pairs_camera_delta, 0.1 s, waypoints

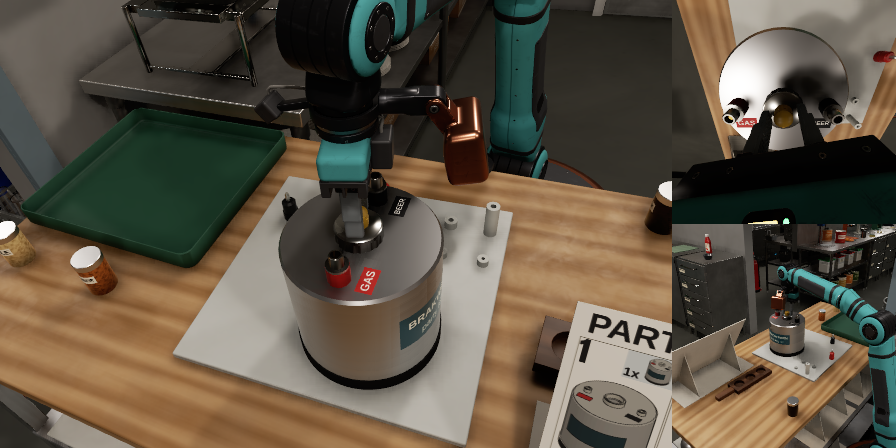R 24 -12 601, 11 71 70, 14 -70 70, 36. Base. Camera 652, -11 -71 -70

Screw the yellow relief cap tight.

position x=+0 y=+1 z=+0 rotation rx=+0.1 ry=-0.4 rz=-0.6
